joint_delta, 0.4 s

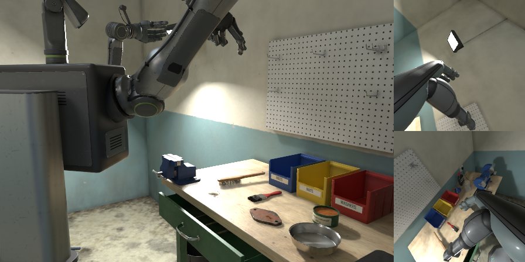R joints 51 142 135 -61 99 -10, 304 -466 789, 74 -4 -67, -37 -86 -35, 114, tips 18 -13 147, 28 123 149, 7 125 149, -12 48 79, -26 46 74. L joints 81 -5 105 5 -83 108, 686 -115 919, 40 -91 13, -92 -40 1, 114, tips 18 13 147, 25 -124 148, 5 -124 149, -15 -125 145, -33 -123 122. Torso joints 847. Camera -719 -618 672, 96 23 -18, 24 -97 -1

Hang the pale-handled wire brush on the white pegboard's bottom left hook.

R449489503462478576478t500514501i500484501m500486500r500500500l500501498 L500500499500501500500
